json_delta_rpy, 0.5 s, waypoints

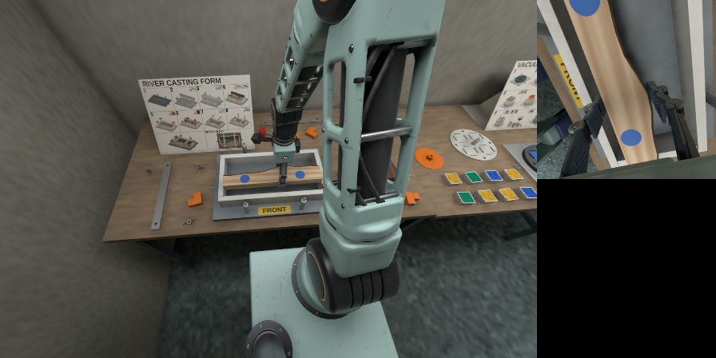R 392 50 938, -1 0 -100, 100 -1 -1, 68. Base. Head -5 58. Camera -11 129 1552, 53 -5 -85, -9 -100 0

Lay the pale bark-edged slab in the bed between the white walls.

{"arm": {"position": {"x": -0.4, "y": -0.1, "z": -41.9}, "rotation": {"roll": 0.1, "pitch": 0.0, "yaw": 0.0}, "grip": 0.42}}
